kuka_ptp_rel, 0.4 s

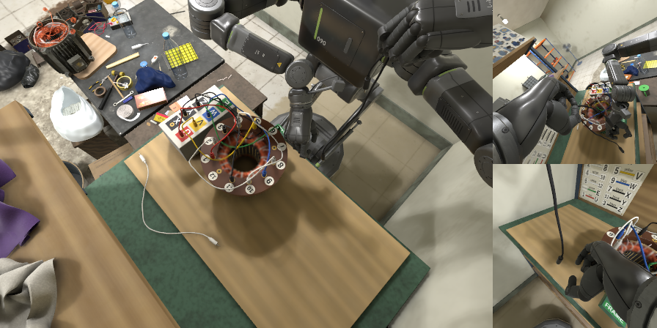R joints 100 9 -97 117 53 -58 109, 337 177 145, -20 43 -88, 92 39 -2, 14, tips 18 26 107, 17 68 108, 6 43 74, -10 40 66, -22 39 60. L joints 110 59 -33 107 118 -94 15, 308 211 504, 20 -28 -94, -54 77 -34, 0, tips 18 -40 107, 19 -52 108, 7 -45 63, -10 -43 56, -22 -42 51. Torso joints 263. Base. Camera 687 294 832, -23 -29 -93, -74 67 -2

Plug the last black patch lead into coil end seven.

R: PTP_REL {A1 -1.56, A2 -4.59, A3 1.14, A4 -5.43, A5 0.13, A6 2.50, A7 -0.62}
R: GRIP(11.0)
R: SET_thumb({thumb_x -0.4, thumb_y 2.1, thumb_z -0.2})
R: SET_index({index_x 0.0, index_y -2.9, index_z -0.4})
L: PTP_REL {A1 -0.19, A2 0.11, A3 0.03, A4 0.13, A5 0.01, A6 0.10, A7 -0.05}
